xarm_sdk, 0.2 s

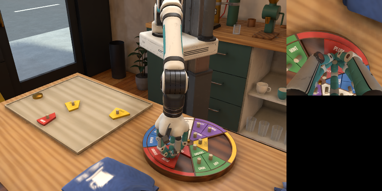R 417 606 55, 3 1 -100, -14 -99 -2, 8, tips 0 -11 147, 12 -4 146, 8 10 147, -7 10 146, -11 -3 147. Base. Camera 803 1179 637, -40 -79 -47, -88 47 -3
arm.set_servo_cartesian([417.0, 606.2, 55.1, -179.1, -1.8, -8.0])
arm.set_gripper_position(43)
arm.move_thumb(0.0, -11.0, 146.9)
arm.move_index(11.6, -3.9, 146.5)
arm.move_middle(7.7, 10.1, 147.3)
arm.move_ring(-6.7, 10.1, 146.2)
arm.move_little(-10.6, -3.3, 146.6)
base.move(0.0, 0.0, 0.0)

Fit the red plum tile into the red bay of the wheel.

arm.set_servo_cartesian([413.0, 604.7, 53.6, -176.9, -5.8, -8.9])
arm.set_gripper_position(0)
arm.move_thumb(0.0, 0.0, 140.9)
arm.move_index(-0.6, -0.5, 139.3)
arm.move_middle(-1.3, -2.9, 137.3)
arm.move_ring(1.3, -0.9, 138.2)
arm.move_little(2.4, 1.7, 137.6)
